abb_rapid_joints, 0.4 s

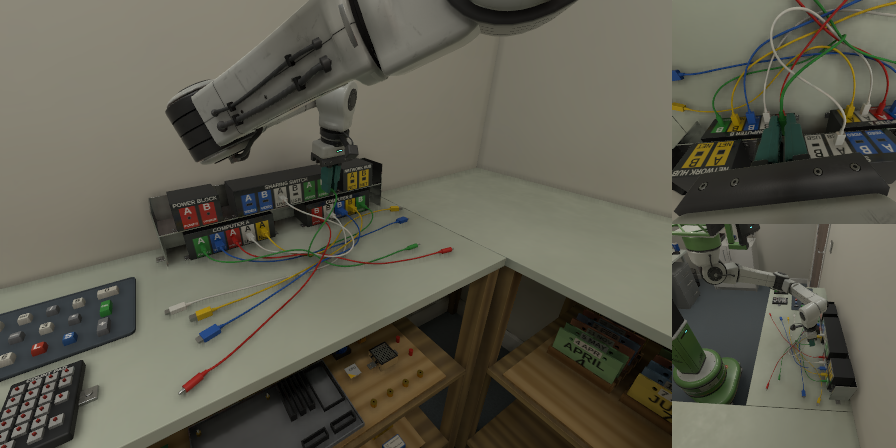R joints -35 67 85 95 -57 -91 -63, 833 -120 153, 20 3 -98, -12 99 0, 10. Torso joints 550. Base. Camera 167 245 419, 78 -44 -45, -51 -86 -3
MoveAbsJ [-35.1,67.5,85.0,94.6,-57.1,-91.2,-63.2], vmax, fine, tool0;
g_MoveTo 10.1;
Set_torso [550.0];
Set_base [0.0,0.0,0.0];

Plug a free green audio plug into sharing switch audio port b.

MoveAbsJ [-28.5,66.0,83.0,82.3,-55.8,-85.5,-51.9], vmax, fine, tool0;
g_MoveTo 0.0;
